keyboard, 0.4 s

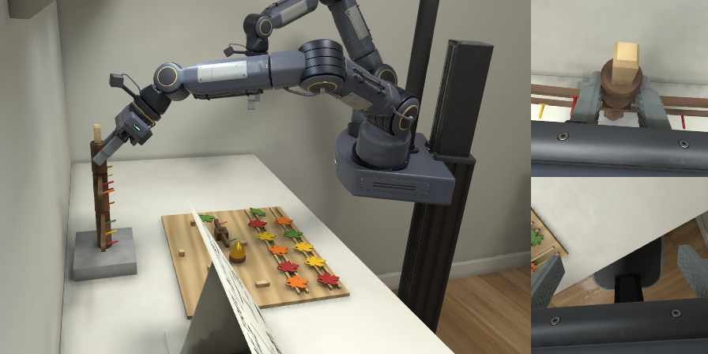R -16 305 1449, 0 100 0, 12 0 99, 110. L -334 340 960, -67 71 -23, -32 0 95, 30. Base. Camera 591, 2 36 93, 100 -6 0

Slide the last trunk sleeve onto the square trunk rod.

L> a1 f4 z18
